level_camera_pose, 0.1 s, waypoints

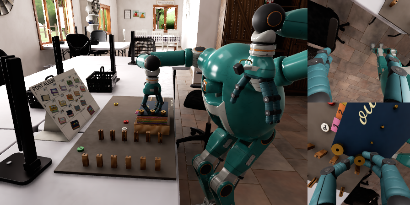R -3 405 954, 1 100 -1, 88 0 47, 17, tips 0 -18 145, 12 16 146, -12 17 146. L 281 222 556, 0 100 0, -35 0 94, 126, tips 0 75 145, 12 -74 147, -12 -74 147. Base. Camera 1275, 0 35 94, 100 -1 0
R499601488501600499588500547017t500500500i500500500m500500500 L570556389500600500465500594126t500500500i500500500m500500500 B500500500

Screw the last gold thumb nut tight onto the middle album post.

R499601488501600499590499456003t500510496i500494498m500494498
